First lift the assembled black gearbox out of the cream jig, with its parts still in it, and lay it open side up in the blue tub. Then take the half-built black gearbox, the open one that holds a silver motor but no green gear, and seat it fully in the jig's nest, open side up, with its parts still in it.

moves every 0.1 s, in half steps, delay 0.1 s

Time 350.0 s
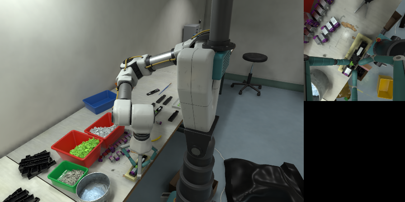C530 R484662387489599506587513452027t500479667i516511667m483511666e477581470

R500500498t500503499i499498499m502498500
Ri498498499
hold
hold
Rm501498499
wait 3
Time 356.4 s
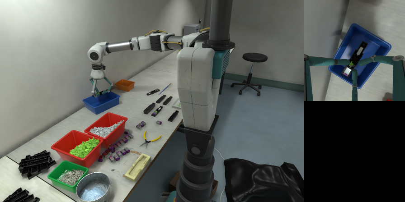C530 R415646522490599510573514433026t500479667i515510666m485510666e511559518

hold
R505510495500502498500
R511524492
R513542490498502498500
R513554490
R511560492
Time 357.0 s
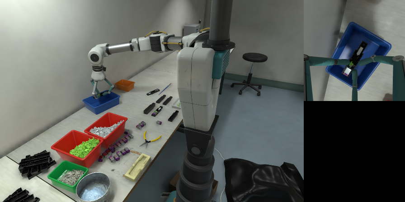C530 R417649522491599509572513432026t500479667i515510666m485510666e511561518

R507564493
R503556495
R502548498
R502536498
R502526498
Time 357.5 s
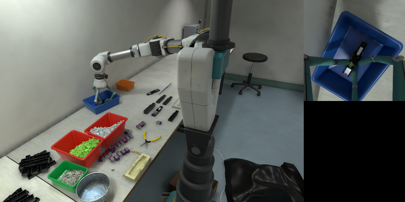C530 R418661521492599508572512432026t500479667i515510666m485510666e511567516

R502518498
R502512498
R501508496
R501504496
hold
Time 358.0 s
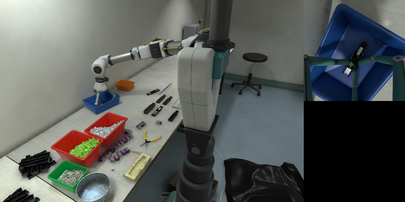C530 R418666521491599508572512432026t500479667i515510666m485510666e511569516

hold
R502500498500500498500i500498500m500498500
Rt500500499i503500500m498500500
Rt500497500i505501501m495501501
Ri506502501m495502501
